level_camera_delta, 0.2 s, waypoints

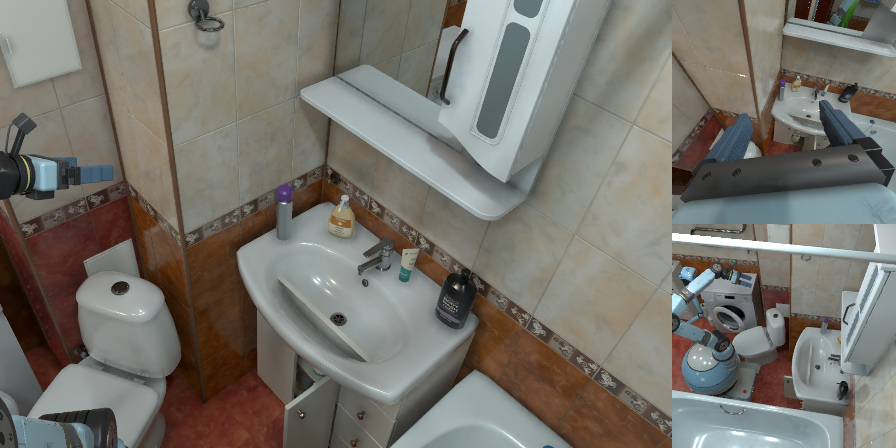R -403 714 855, 54 44 71, 84 -27 -48, 94. Camera 1780, 6 69 72, 100 -9 0

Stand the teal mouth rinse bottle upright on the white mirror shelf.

R534544512500512508500
